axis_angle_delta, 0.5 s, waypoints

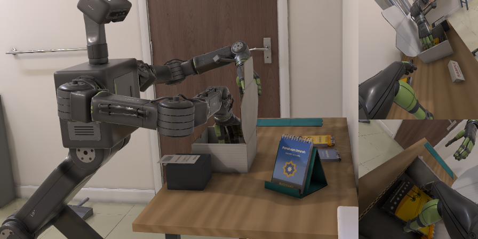R 396 111 49, 10 1 -100, -5 100 0, 96, tips 21 -5 125, 21 111 122, 4 111 124, -12 110 121, -28 110 98. L 412 436 143, 5 -16 -99, -34 93 -17, 96, tips 15 18 120, 21 -111 121, 4 -112 122, -13 -112 118, -28 -110 98. Base. Camera 716 -1463 539, -28 93 -23, 96 27 -7

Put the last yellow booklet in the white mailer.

right position: -0.1 -1.8 7.2; rotation: 0.69 -0.16 -0.71 0.1; thumb: -0.5 -1.3 -0.5; index: 0.0 0.1 -0.2; middle: 0.0 0.1 -0.1; ring: 0.0 0.3 -0.2; little: 0.0 0.0 0.0
left position: 0.0 0.0 0.1; rotation: 0.56 -0.82 0.05 0.1; thumb: 0.0 0.0 0.0; index: 0.0 -0.1 -0.1; middle: 0.0 0.0 -0.1; ring: 0.0 0.0 0.0; little: 0.0 0.0 0.0
base: 0.0 0.0 0.0
